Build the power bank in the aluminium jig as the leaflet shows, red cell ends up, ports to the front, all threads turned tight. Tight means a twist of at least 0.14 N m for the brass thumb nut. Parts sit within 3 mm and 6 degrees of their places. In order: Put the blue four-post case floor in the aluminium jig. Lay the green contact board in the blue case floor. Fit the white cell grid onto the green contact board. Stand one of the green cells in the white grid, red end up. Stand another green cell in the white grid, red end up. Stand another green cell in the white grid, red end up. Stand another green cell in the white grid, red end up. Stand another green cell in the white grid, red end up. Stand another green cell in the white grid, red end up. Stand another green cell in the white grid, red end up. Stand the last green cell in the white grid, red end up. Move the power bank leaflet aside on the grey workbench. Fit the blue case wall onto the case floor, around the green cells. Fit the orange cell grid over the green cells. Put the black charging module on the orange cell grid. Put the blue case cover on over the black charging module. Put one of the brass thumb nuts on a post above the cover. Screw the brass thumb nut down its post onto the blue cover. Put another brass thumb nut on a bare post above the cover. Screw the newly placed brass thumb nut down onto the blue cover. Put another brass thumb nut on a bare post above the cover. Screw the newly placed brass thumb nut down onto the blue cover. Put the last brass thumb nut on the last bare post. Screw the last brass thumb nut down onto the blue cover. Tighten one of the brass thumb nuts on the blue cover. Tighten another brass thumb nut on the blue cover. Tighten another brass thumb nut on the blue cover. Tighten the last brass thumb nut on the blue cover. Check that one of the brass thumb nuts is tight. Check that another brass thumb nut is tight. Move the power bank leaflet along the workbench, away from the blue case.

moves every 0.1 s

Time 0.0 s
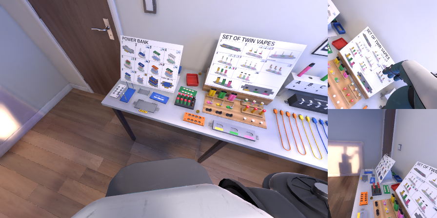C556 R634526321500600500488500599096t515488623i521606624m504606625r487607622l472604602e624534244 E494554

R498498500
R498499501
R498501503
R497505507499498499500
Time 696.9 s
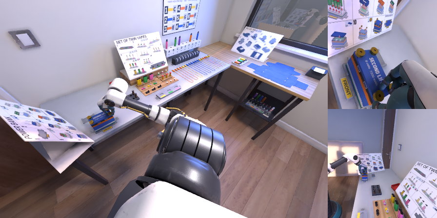C548 R423637364500600500403500523011t515529625i515566626m506544574r490540566l479539560e518612331 E431547

Rt500500499i500494500
Rt500499500i500494500
Ri500494500
Rt500504499i500496498
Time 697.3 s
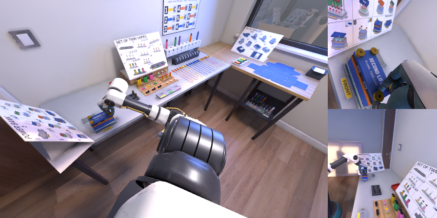C548 R423637364500600500403500523010t515528625i515561626m506544574r490540566l479539560e518612332 E431547

R501499499t501510498i502491497m500500498r500500498l500500498
Rt501515496i502487495m500500497r500500497
Ri502486495l501500497
Rt501514496i502485495m500500497r500500497
Rm500500497r500500497l501501497
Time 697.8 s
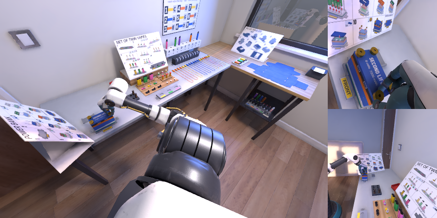C548 R423637364500600500403500523007t515530624i515561625m506544571r490540562l479539557e518612332 E431547

Rm500500497
Rm500500497r500500497l500500498
Rm500500497l500500498
Rm500500497r500501497l500500498
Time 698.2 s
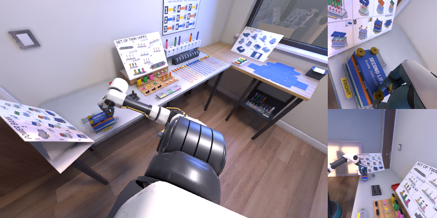C548 R423637364500600500403500523007t515530624i515561625m506544567r491540559l479540554e518612332 E431547

R500498499500502500500
R500498499500506500500m500500497l500501498
R500498499500509500500
R500498499500510500500m500501497r499501499
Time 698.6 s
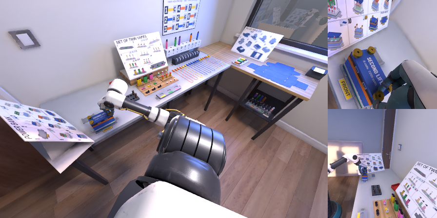C548 R423637364500600500405500532007t514530624i515560625m506544564r491541557l478541551e517613330 E431547

R500498499500508500500
hold
Rt503514496r500502499l500501499
hold
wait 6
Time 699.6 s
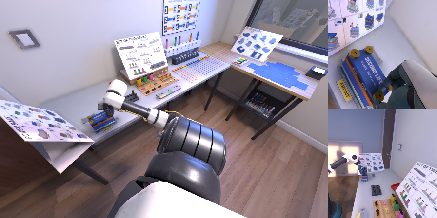C548 R423637364500600500407500536008t514530624i516560625m506545562r490543556l478542550e516615329 E431547

R500498499500508500500
R501498499500515500500
R500498499501518500500
R500498499501517500500t505514496i502487496
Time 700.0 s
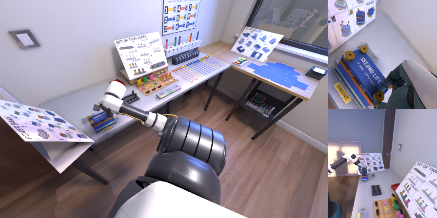C548 R423637364500600500414500551008t513530624i516560625m506545562r490543556l478542550e513618325 E431547

R500498499500512500500
hold
hold
hold
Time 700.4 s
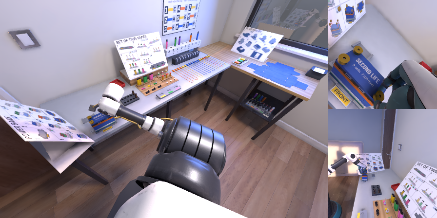C548 R423637365500600500420500560008t513530624i516560626m506545562r490543556l478542550e511620322 E431547

R501498499501504500500t506515496
R501498499501509500500
R500499499500512500500
R500499499500511500500
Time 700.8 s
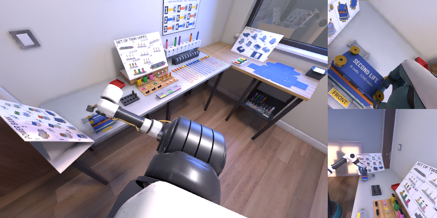C548 R423637365500600500426500568008t514530624i516560626m506545562r490543556l478542550e508622319 E431547

R500498499500507500500
hold
hold
R501498499500505500500
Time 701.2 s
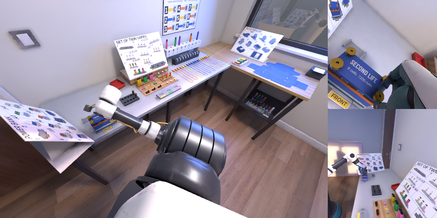C548 R423637365500600500431500572008t513530624i516560626m506545562r490543556l478542550e507623318 E431547

R501498499500509500500
R500499499500511499500t507515496
R500499499500510499500
R501498499500507500500
